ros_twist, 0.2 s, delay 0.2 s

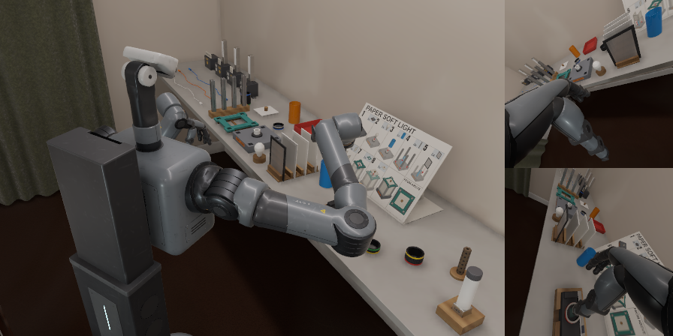R 543 -289 201, 0 0 -100, 88 47 0, 72, tips 17 2 124, 27 90 125, 6 92 125, -13 40 67. L 457 207 170, 0 0 -100, -100 0 0, 96, tips 17 13 122, 29 -106 123, 6 -107 125, -18 -107 121. Base. Camera -592 -727 902, 72 47 -51, 55 -84 0

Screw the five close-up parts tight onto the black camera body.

right_twist: {linear: {x: -0.031, y: -0.162, z: -0.060}, angular: {x: 0.03, y: -0.02, z: 1.29}}
right_gripper: {position: 0.063}
right_thumb: {thumb_x: 0.000, thumb_y: 0.014, thumb_z: 0.003}
right_index: {index_x: -0.001, index_y: -0.013, index_z: 0.000}
right_middle: {middle_x: 0.000, middle_y: -0.007, middle_z: 0.000}
right_ring: {ring_x: -0.001, ring_y: 0.001, ring_z: -0.006}
left_twist: {linear: {x: 0.000, y: 0.000, z: 0.000}, angular: {x: 0.00, y: 0.00, z: 0.00}}
left_gripper: {position: 0.096}
left_thumb: {thumb_x: 0.000, thumb_y: 0.000, thumb_z: 0.000}
left_index: {index_x: 0.000, index_y: 0.000, index_z: 0.000}
left_middle: {middle_x: 0.000, middle_y: 0.000, middle_z: 0.000}
left_ring: {ring_x: 0.000, ring_y: 0.000, ring_z: 0.000}
cmd_vel: {linear: {x: 0.000, y: 0.000}, angular: {z: 0.00}}
